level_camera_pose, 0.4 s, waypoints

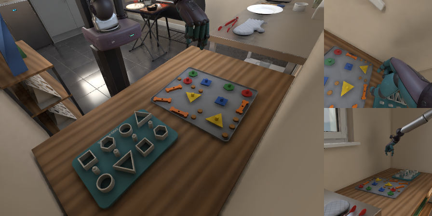R 103 255 560, -1 100 1, 63 1 -78, 32, tips 15 14 124, 15 78 125, 6 44 74, -10 40 66, -21 39 60. Base. Camera 564, -5 72 69, 100 7 0
R526564390499600501563501422032t500500500i500500500m500500500r500500500l500500500 B500500500

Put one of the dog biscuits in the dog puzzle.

R536558376500600500562500421021t500508500i500491500l501500500
